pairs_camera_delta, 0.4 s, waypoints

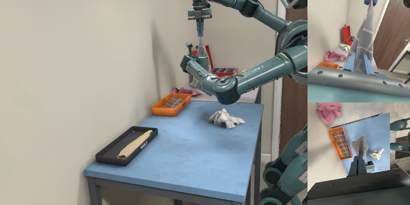R 237 -346 1493, 8 95 29, 92 4 -40, 2. L 238 -212 1503, 40 -18 90, 92 6 -40, 22. Base. Camera 499, -7 -96 -28

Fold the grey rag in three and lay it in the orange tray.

R: position x=+0 y=+0 z=+0 rotation rx=+0.0 ry=+0.1 rz=+0.0 grip=-2 | L: position x=+3 y=+38 z=+17 rotation rx=-0.1 ry=+0.0 rz=+0.0 | base forward=+0 left=+0 turn_left=+0.0
